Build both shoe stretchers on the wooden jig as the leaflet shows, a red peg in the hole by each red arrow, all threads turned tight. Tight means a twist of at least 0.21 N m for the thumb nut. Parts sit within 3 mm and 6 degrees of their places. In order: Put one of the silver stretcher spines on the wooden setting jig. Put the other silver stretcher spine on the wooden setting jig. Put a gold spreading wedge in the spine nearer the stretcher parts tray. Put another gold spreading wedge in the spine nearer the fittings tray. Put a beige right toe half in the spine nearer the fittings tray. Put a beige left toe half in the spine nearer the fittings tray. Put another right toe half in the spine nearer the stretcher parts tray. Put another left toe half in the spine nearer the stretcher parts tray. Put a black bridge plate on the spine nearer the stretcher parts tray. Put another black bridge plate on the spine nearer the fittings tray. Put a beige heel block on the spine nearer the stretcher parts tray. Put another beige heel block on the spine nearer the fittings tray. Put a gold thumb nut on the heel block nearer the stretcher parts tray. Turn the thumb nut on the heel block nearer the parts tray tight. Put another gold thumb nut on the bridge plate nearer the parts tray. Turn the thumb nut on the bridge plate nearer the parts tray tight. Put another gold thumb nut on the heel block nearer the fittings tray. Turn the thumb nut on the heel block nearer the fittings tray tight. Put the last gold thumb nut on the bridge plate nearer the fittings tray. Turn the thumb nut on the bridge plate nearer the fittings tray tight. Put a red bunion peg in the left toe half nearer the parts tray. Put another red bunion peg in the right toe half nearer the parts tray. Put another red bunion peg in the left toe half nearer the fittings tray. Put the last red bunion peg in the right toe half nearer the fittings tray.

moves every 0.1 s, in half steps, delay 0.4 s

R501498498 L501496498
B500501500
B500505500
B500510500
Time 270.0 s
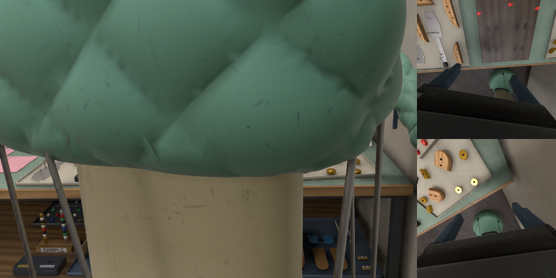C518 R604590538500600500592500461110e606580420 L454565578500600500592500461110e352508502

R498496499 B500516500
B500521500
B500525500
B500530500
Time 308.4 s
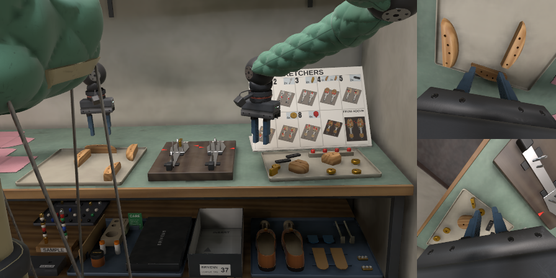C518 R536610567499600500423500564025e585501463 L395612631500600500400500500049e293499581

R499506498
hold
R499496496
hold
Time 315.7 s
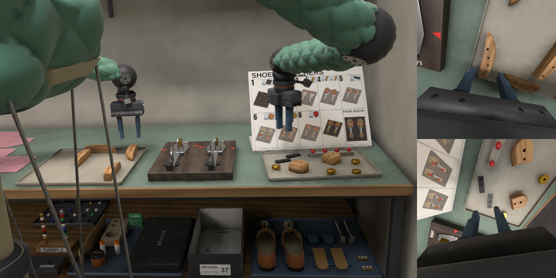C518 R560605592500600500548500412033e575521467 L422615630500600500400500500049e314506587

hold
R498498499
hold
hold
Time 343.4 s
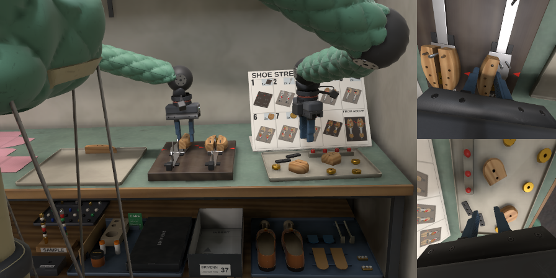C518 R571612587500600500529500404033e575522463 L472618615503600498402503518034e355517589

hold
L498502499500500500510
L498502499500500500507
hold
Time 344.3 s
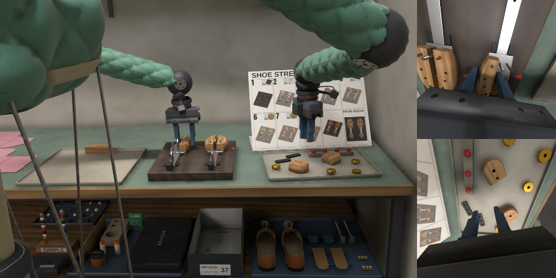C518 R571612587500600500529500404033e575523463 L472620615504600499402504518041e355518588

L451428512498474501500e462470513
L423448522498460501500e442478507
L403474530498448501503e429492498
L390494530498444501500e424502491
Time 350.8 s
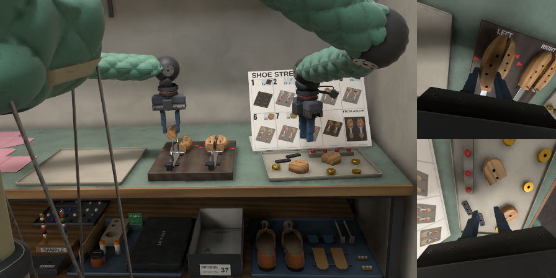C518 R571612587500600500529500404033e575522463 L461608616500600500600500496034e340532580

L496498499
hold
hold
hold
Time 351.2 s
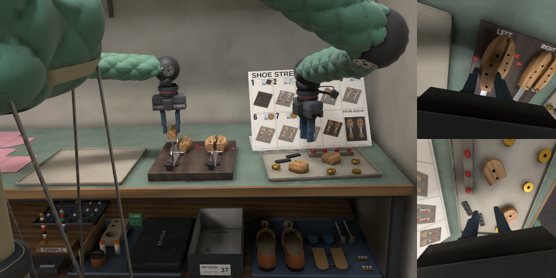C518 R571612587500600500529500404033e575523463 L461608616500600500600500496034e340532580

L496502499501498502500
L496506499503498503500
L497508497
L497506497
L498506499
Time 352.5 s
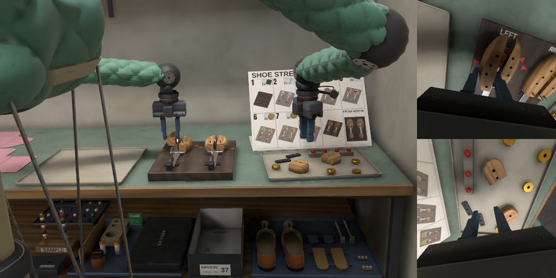C518 R571612587500600500529500404033e575523463 L460616616499600501600501497034e342535578

hold
hold
L498500499500500500510
L498500499500500500503
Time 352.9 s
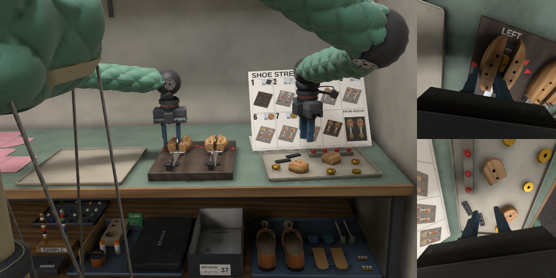C518 R571612587500600500529500404033e575522463 L460620616499600501600501497034e343536577

R482496501 L498492499
R454496507 L498480499e513490509
R431502512 L498468499
R415514514 L496466499
R425528514 L500472500
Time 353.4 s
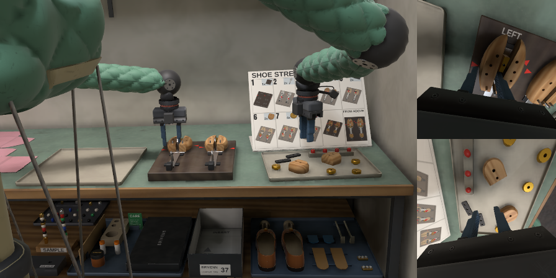C518 R570612587500600500529500404033e575523464 L460620616499600501600501497037e343536577

R457536508 L508482500
R484528501 L518492499500504500540
R497514497 L525498499498510499540
L523500500498510499540
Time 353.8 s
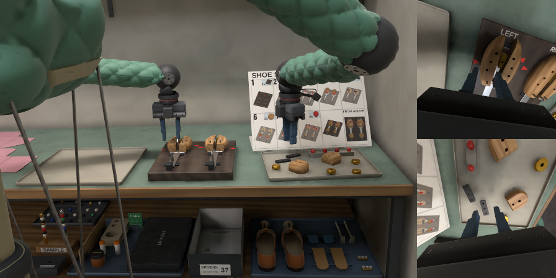C518 R554616590500600500529500404033e570527468 L460614616499600501600501497037e341533579

L515502500499506498540
L506504500
L500508500
L498512499
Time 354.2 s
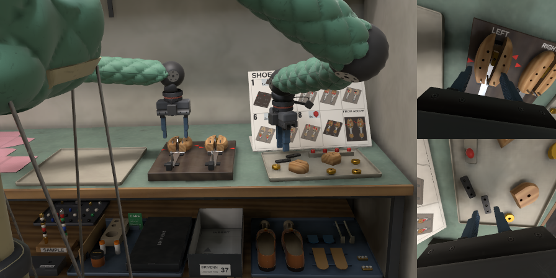C518 R553620590500600500529500404033e568530468 L465613616499600500600501492077e346533579

L498516499
L498516499
L498514499
L498510499
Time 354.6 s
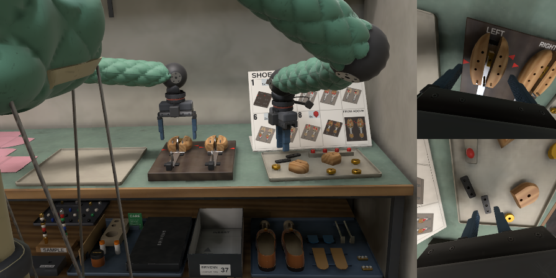C518 R553620590500600500529500404033e569530468 L466616616500600500600500490103e347534579

hold
hold
L498496499500500500477
hold
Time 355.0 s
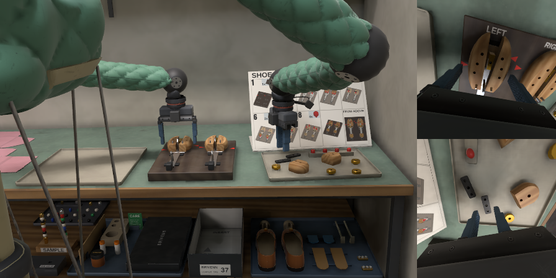C518 R553620590500600500529500404033e569530468 L466619616500600500600500491103e348536578

hold
hold
L496498499500500500512
hold
hold
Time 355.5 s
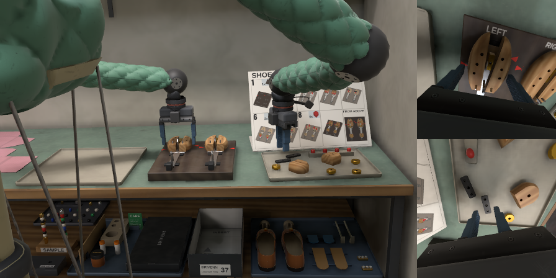C518 R553620590500600500529500404033e569530468 L466619616500600500600500491080e348536578

L498498499
hold
hold
hold
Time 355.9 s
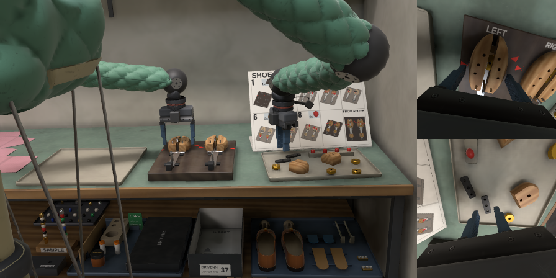C518 R553620590500600500529500404033e569530468 L466619616500600500600500491092e348536578

hold
L498494499
L498476499
L498454499e506482513
Re491498519 L491428498e497472520
L482410497e487468518
L460412491e465472514
L434426488500500500497e443474510
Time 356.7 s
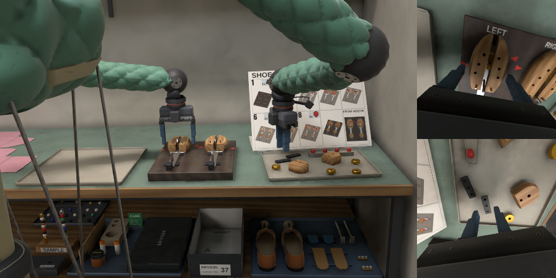C518 R553620590500600500529500404033e569530468 L466616616500600500600500491092e347534579

L414446483
L406464484498500501490
L401478481
L399486482500500500493
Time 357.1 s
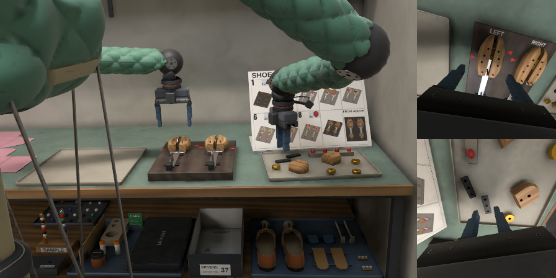C518 R553620590500600500529500404033e569529469 L460599615500600500600500491092e335527582

L399494482e418482482
L397498482498500501495e419478480
L399496482
L396498480
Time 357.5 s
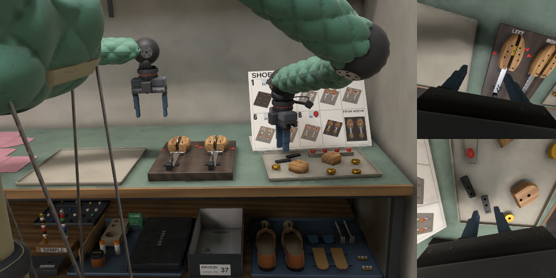C518 R553620590500600500529500404033e569529469 L440592612500600500600500490075e315523579

L396498480
L399498482
L403498480
L405498482e431466470
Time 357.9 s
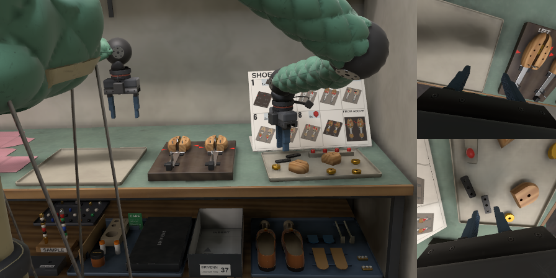C518 R553620590500600500529500404033e569529469 L418591608500600500600500490070e294518573

L429498485
L455498488
L477498494
hold
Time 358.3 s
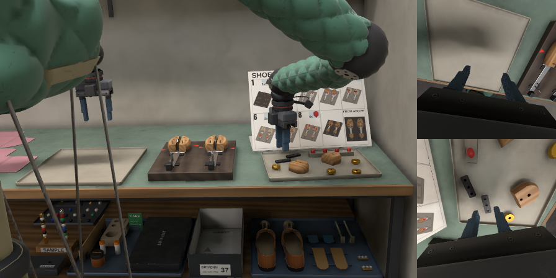C518 R552620590500600500529500404033e569529469 L396592605500600500600500490070e275510565

L501496498
hold
hold
hold
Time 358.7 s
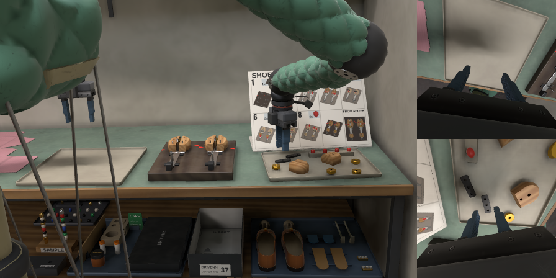C518 R552620590500600500529500404033e569529469 L387592603500600500600500490070e271508562

R501496496 L501496496
L503496495
hold
R501498498
hold
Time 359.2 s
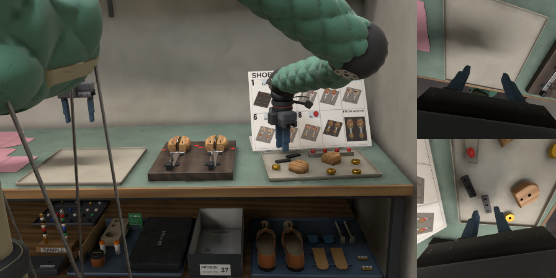C518 R552620590500600500529500404033e569529469 L387592603500600500600500491070e270508562

hold
R501514498
R501530498
R501540498
R501538498
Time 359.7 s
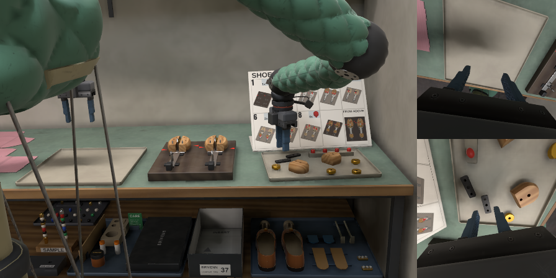C518 R553620590500600500529500404033e569529469 L387592603500600500600500490070e271508562

R501528498
R501516498
hold
R499500496
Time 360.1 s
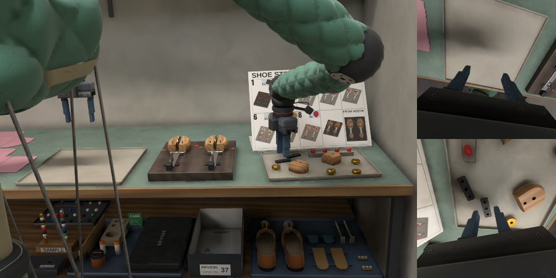C518 R553627590500600500529500404033e566532470 L387592603500600500600500490070e271508562

R499498496502498499467
hold
R501498498500500500500
hold
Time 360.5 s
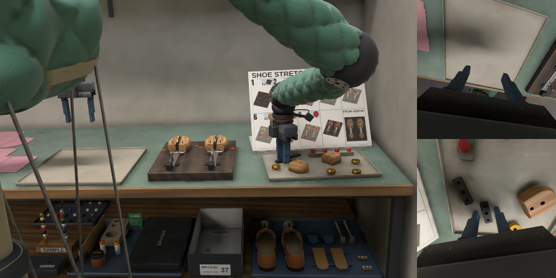C518 R553630590500600500529500404033e565533470 L387592603500600500600500490070e271508562

R499494498
R499474498
R499448498
R487422500500504500500e514474511
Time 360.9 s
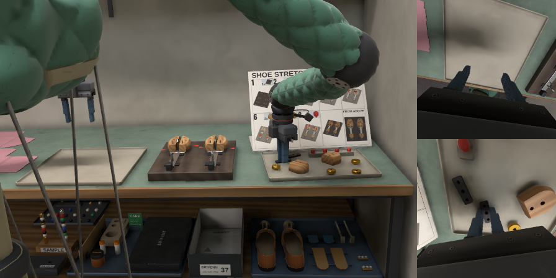C518 R553630590500600500530500405017e565533470 L387592603500600500600500490070e271508562

R470410505500508500500e511472516
R441418511500508500500e497486526
R417438514498510501500e481502537
R401462518498512501500e467512545
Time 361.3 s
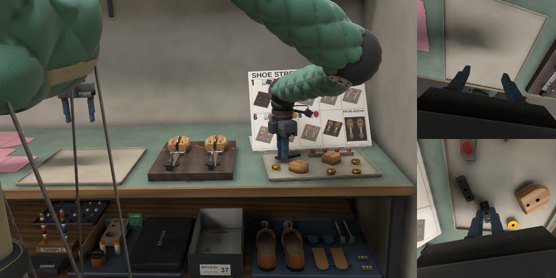C518 R552623590500600500529500404017e568530469 L388592603500600500600500490070e271508562

R398476521500514500500e460518549
R395488520500514500500e456522550
R393494519501514502500e451526552
R395496520501512502500e446526551
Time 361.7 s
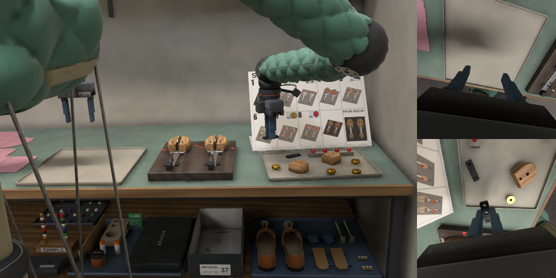C518 R538608593500600500522500402017e567528473 L387592603500600500600500491070e271508562

R395496518500512500500e441526555
R393496519500514500500e439524555
R395496520502514499500e437524554
R395498520502512499500e435522554
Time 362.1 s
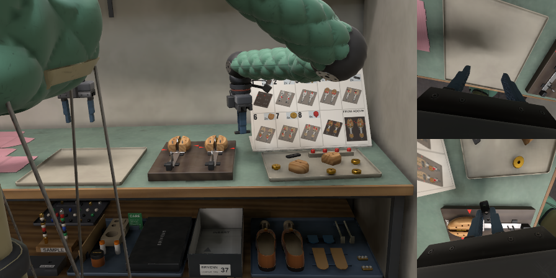C518 R515606598500600500512500401017e559533482 L387592603500600500600500490070e271508562

R395498520500512500500e430522554
R397498519501512502500e428520552
R401504516501512502500e427520548
R426512511502510499500e438516539
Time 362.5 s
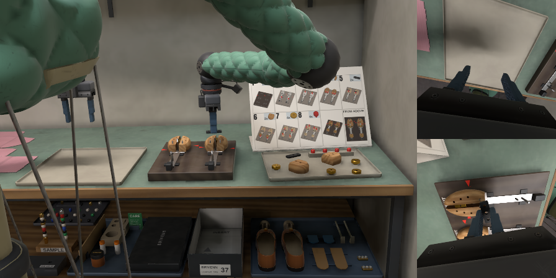C518 R491606603500600500502500400017e547538492 L387592603500600500600500490070e271508562

R454518505502506499500
R482510501
hold
R503498497500502500500
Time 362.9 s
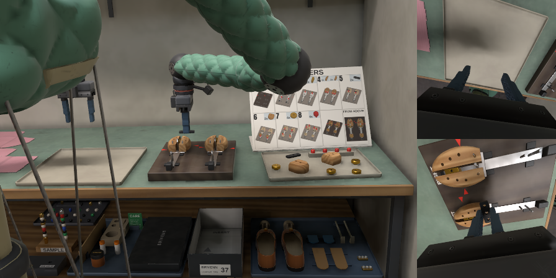C518 R470607608500600500493500400017e534542500 L387592603500600500600500490070e271508563

R501498498
hold
L499498498
hold
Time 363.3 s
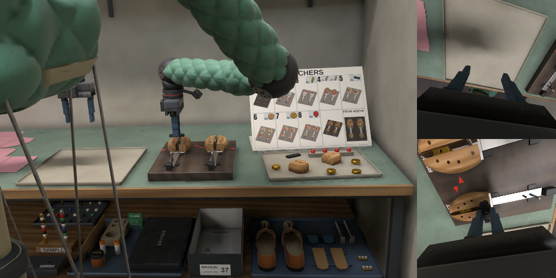C518 R466609609500600501491501400017e532543500 L387592603500600500600500490070e271508563

R501500498
R501506498500502500500
R499508498
R500506500
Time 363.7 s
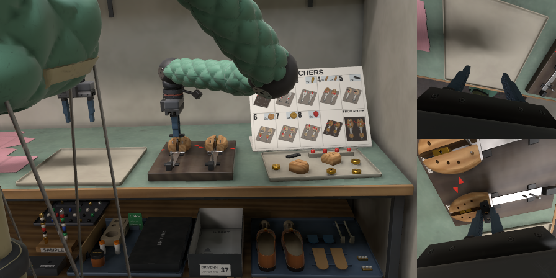C518 R466609609500600500490500400017e532543501 L387592603500600500600500490070e271508562

R502504499
R501504498
R501508498
R499514498
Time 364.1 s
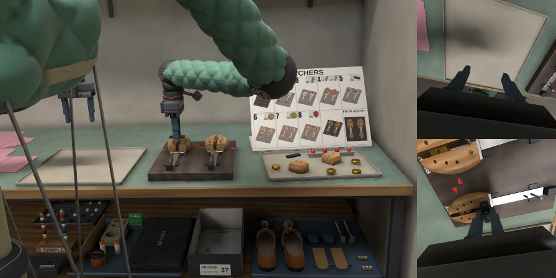C518 R466611609500600500489500401017e531544501 L387592603500600500600500490070e271508563

R499516498
R499512498
R501504496
R501500496
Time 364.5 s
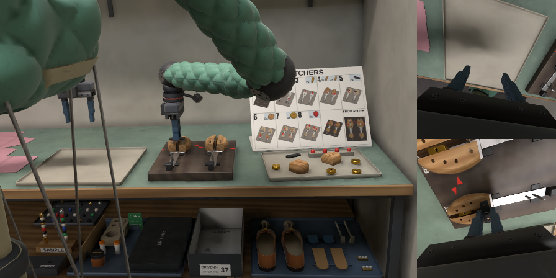C518 R466613609500600500489500401017e530545500 L387592603500600500600500490070e271508563

hold
hold
R501500498500500500510
R501500498500500500508
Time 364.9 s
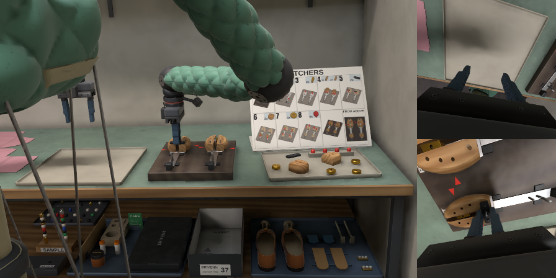C518 R466616609500600500489500401017e530545500 L387592603500600500600500490070e271508563

hold
hold
R501484498
R501464496
R518448497500498500500e516478512
